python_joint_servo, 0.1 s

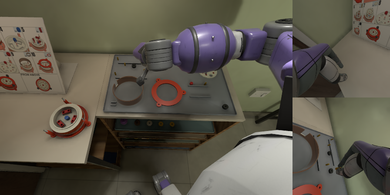R joints 76 58 -78 126 15 -81 53, 481 -235 115, 17 -40 -90, 97 20 9, 0, tips 15 37 125, 16 54 126, 6 44 66, -10 41 59. L joints 92 67 -83 108 41 -81 93, 512 364 134, 0 0 -100, -71 -71 0, 9, tips 15 -29 124, 15 -64 125, 7 -43 74, -10 -40 66. Torso joints 463. Base. Head -29 60. Camera 130 -33 534, 44 -25 -86, -49 -87 0
right.servo_j([1.330, 1.017, -1.363, 2.190, 0.269, -1.408, 0.930])
right.gripper.move(0.000)
right.move_thumb(0.015, 0.037, 0.125)
right.move_index(0.016, 0.054, 0.126)
right.move_middle(0.006, 0.044, 0.066)
right.move_ring(-0.010, 0.041, 0.059)
left.servo_j([1.598, 1.163, -1.455, 1.883, 0.713, -1.408, 1.623])
left.gripper.move(0.009)
left.move_thumb(0.015, -0.029, 0.124)
left.move_index(0.015, -0.064, 0.125)
left.move_middle(0.007, -0.043, 0.074)
left.move_ring(-0.010, -0.040, 0.066)
torso.move(0.463)
base.move(0.000, 0.000, 0.000)
head.move(-0.510, 1.041)

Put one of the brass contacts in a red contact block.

right.servo_j([1.367, 0.942, -1.399, 2.179, 0.278, -1.282, 0.797])
right.move_thumb(0.016, 0.044, 0.122)
right.move_index(0.017, 0.047, 0.123)
left.servo_j([1.602, 1.166, -1.452, 1.886, 0.715, -1.410, 1.622])
torso.move(0.462)
head.move(-0.511, 1.040)
